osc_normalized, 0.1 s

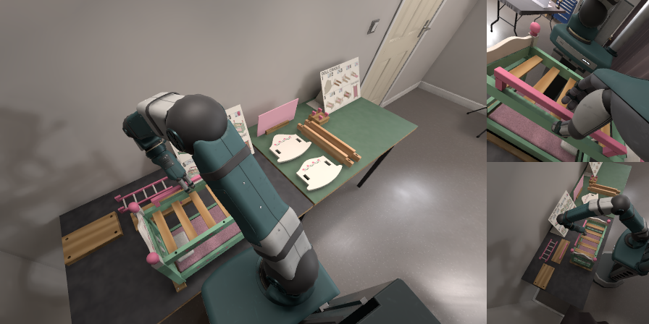R 446 137 318, -2 -22 -98, -99 -14 5, 34, tips 15 22 125, 21 71 125, 4 71 126. Base. Camera 9 139 895, 57 -29 -77, -45 -89 0

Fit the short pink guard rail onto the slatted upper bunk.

[0.001, -0.012, 0.081, 0.000, 0.000, 0.000, 0.28, 0.000, 0.000, 0.000, 0.000, 0.000, 0.000, 0.000, 0.000, 0.000, 0.000, 0.000, 0.000]
